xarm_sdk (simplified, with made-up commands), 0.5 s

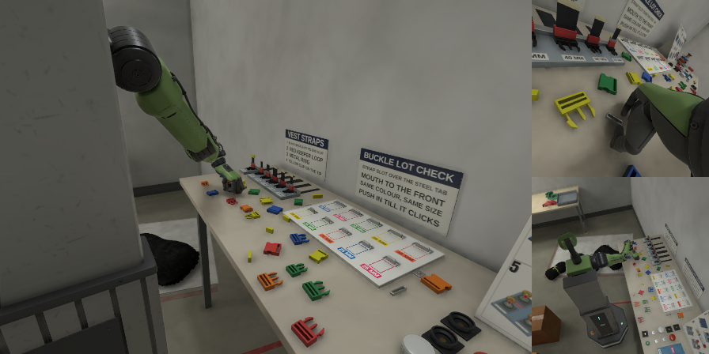R 398 -547 1, 0 -1 -100, -90 -44 0, 11, tips 18 28 106, 18 65 108, 6 44 74, -10 40 66. Base. Camera -567 -84 439, 79 -52 -32, -55 -84 1
arm.set_servo_cartesian([398.3, -546.6, 0.8, 179.7, -0.3, -63.8])
arm.set_gripper_position(100)
arm.move_thumb(17.6, 28.2, 106.0)
arm.move_index(17.6, 65.3, 107.6)
arm.move_middle(6.1, 43.6, 74.1)
arm.move_ring(-9.9, 39.9, 66.1)
base.move(0.0, 0.0, 0.0)

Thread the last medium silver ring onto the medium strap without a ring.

arm.set_servo_cartesian([398.6, -546.5, -4.5, 180.0, -0.2, -63.7])
arm.set_gripper_position(97)
arm.move_thumb(17.6, 30.3, 105.9)
arm.move_index(17.7, 63.6, 107.4)
arm.move_middle(6.2, 43.8, 73.8)
